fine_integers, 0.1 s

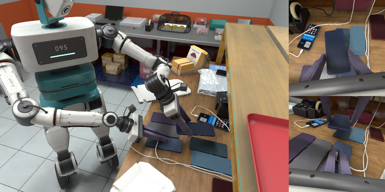R 515 309 799, 40 81 -43, 90 -45 0, 9. L 557 397 867, 31 50 -81, 85 -52 0, 73. Camera 1004 -55 1452, -72 38 -58, 46 89 1
51518,30857,79866,-19257,-11928,-12164,914,55740,39663,86722,-23809,-13354,-7724,7324

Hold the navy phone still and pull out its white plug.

51470,30873,79928,-19306,-11947,-12123,3014,54243,42464,85219,-24458,-12414,-7993,6328
